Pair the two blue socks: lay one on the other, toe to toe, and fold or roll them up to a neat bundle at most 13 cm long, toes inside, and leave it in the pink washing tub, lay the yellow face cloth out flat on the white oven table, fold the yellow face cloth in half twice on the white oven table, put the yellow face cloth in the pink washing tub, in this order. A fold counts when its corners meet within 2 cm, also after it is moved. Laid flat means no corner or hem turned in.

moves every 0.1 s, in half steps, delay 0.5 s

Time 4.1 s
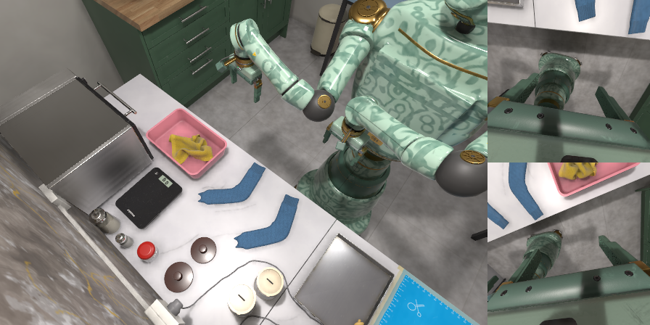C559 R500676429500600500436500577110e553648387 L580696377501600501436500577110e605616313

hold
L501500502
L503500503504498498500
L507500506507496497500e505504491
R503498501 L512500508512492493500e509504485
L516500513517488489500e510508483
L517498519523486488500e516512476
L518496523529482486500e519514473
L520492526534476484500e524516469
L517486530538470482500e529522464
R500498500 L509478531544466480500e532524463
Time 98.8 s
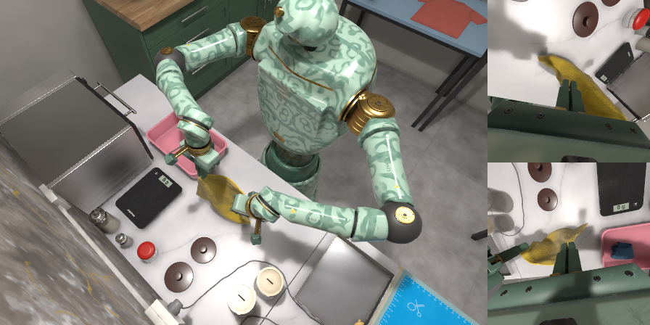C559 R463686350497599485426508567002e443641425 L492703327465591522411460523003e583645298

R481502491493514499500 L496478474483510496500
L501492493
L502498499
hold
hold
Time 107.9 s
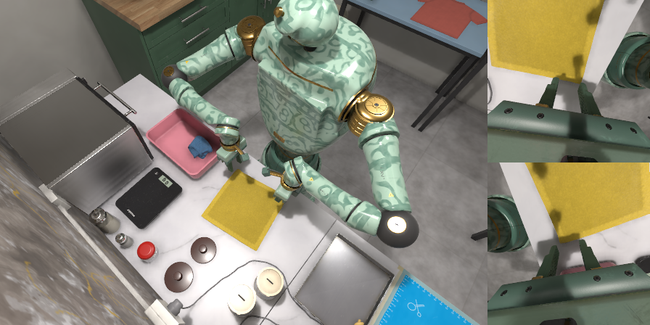C559 R490730384511599491436500423040e437672443 L531729352489599509558499582038e587656298

hold
hold
R512510508496498506500 L513512516495496493500
R523526514495496513500 L526526532489494489500e444510506
R524540516494494516500 L530540535486494488500
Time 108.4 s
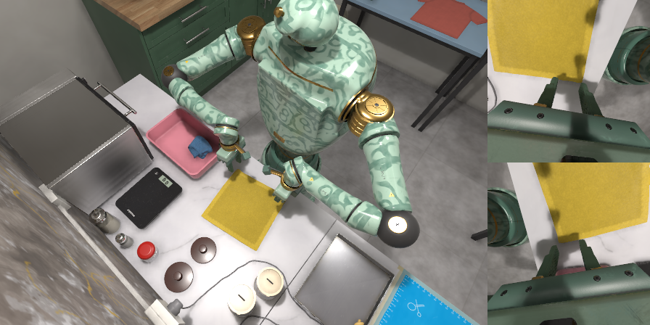C559 R490730384511599491440500420040e437672443 L531729352489599508561500579041e587656298

R522550512495496515500 L528552532486494488500
R516556508497498508500 L519560520
R505554502e516544513 L507558506
R500544500 L503546501
R501534502 L501534502
R501528502 L500528500
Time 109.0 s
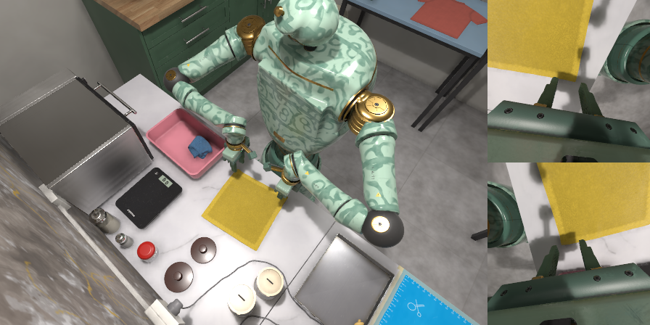C559 R493736386504599488443492419040e439675442 L536735358495600501558502581041e578659300

R500524500500500500490 L500524500500500500489
R498514496 L499514498
R494506492498500501489 L499512498499500498490
R494506490 L498512494
R494506490498500501490 L498512496504500498490
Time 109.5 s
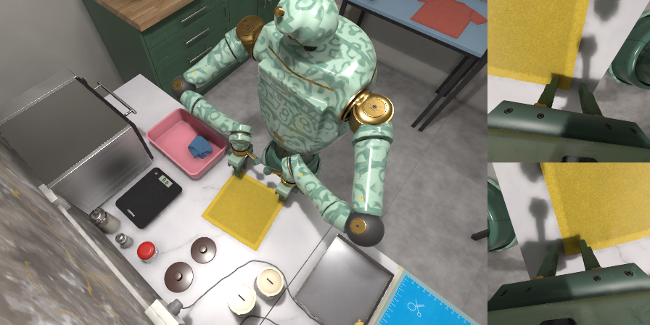C559 R495750388500599487444489418040e444686444 L538750360498600498557502582041e574670303

R493506488 L497512493
R494506490498500501494 L500512494503500497494
R494506490498500501494 L500512494501500497494
R495506493 L500514494
hold
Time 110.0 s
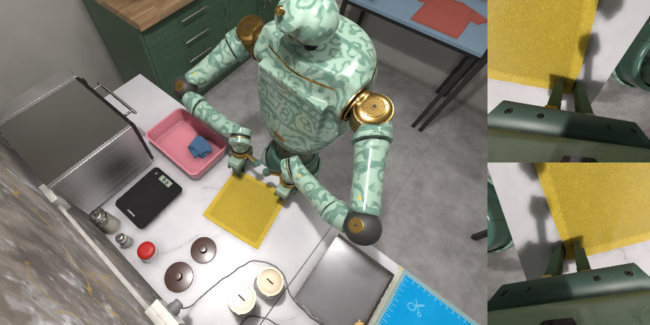C559 R495752387500599488444490418011e444686444 L537751359497600496557505582013e574670303

R496506495
L500514494500500500490
hold
L500514494
L500514494499498498500
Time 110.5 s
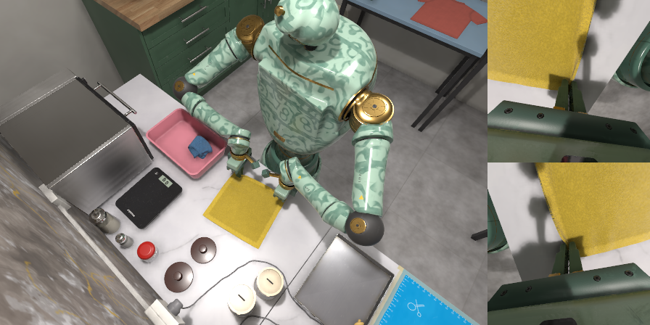C559 R494752386500599487444489418004e444686443 L536751358498600498557503582005e574669302

R499506498
hold
R498504496 L499510492
R495488493502500499500 L495494489
R490468487504500498500 L491474484501500497500
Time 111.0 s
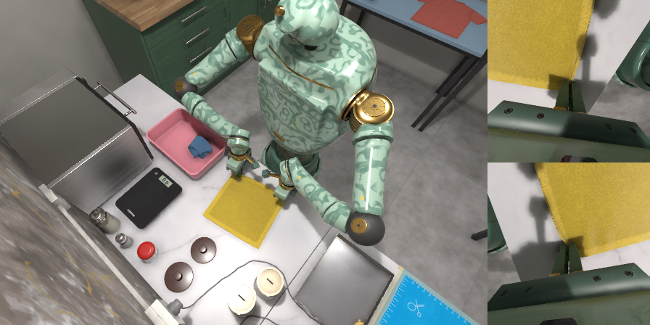C559 R493752385500599487444489418004e444686443 L536751358498600498557503582004e574669302

R486454482507500495500 L485456480505500496500
R483450479508500494500 L482448477507500495500
R474452469512500493500 L475448467510500494500
R468454459516500491500 L470452458511500491500
R465462452517500489500 L465462452513500490500
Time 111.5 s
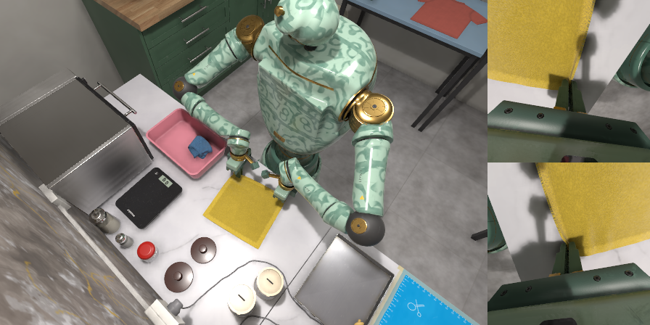C559 R493751385500599487444489418004e444685443 L536750357498600498557503582004e574669302

R461474449517500489500 L461474449514500492500
R461486447515500489500 L458488446514500492500
R461498447516500491500 L458498446511500491500
R461508449512500493500 L462508451510500492500
R465516456508500494500 L468516455508500494500
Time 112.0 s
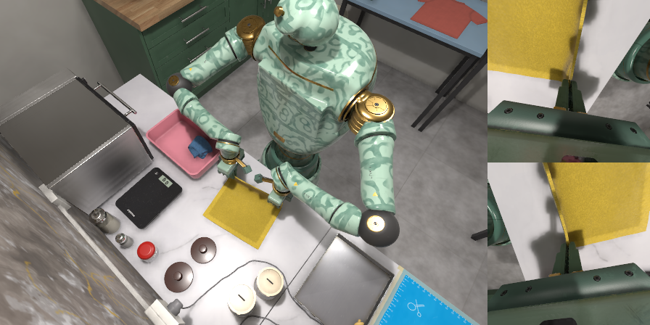C559 R486737375508600498444503417004e442673434 L529736348505600506556492582004e578655299

R469524461507500497500 L472524459506500498500
R471528462507500497500 L471528462504500498500
R474530463506502498500 L475530465503500497500
R473532466506500498500 L475530465503500497500
R474530469504500498500 L476528469504500498500
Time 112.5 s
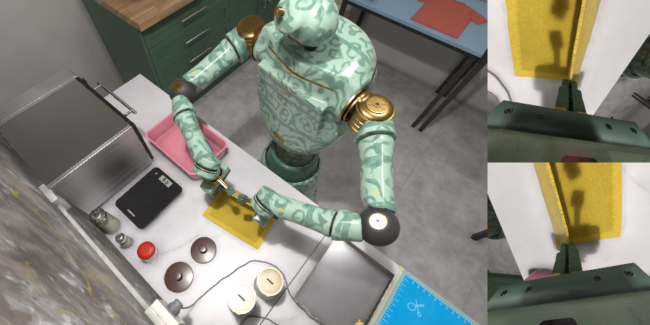C559 R475736360518598512445520419003e449671421 L518735333513597518555478580004e574655300

R478526472504500498500 L480524474504500498500
R487518484 L489516483
hold
hold
hold
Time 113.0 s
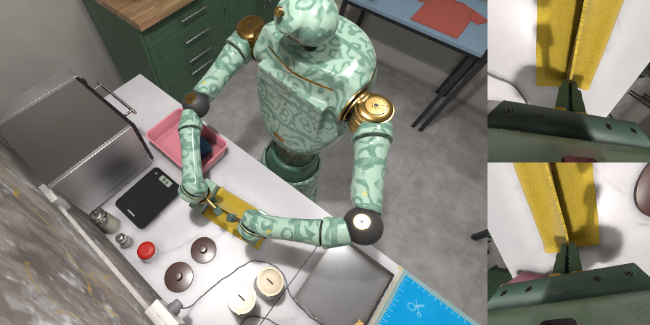C559 R468743351522596518446527420003e460673411 L511742323516596522554473579004e568660302

hold
L501500502502500499500
R499500498499500503500 L498500496498500501500
R497500493492500508500 L494498485492500506500
R497498488488500507510 L492498480488500507510
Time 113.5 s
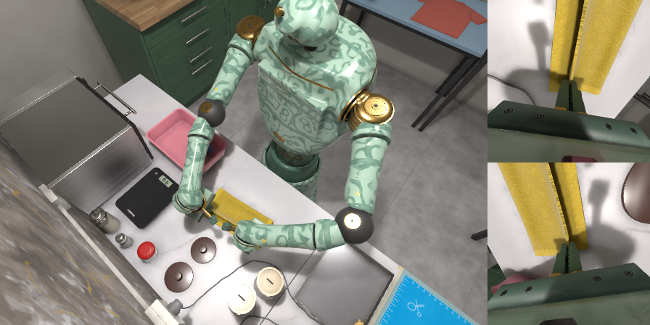C559 R465747347523595519446529421003e472673402 L508746319516596524554471579004e565663303

R494498490 L491496484493500505509
R494496490498500501515 L494496490498500501519
R495496489 L494496490
R494488490497500503500 L492490490497500503500
R488470488490500508500 L490472487490500508500
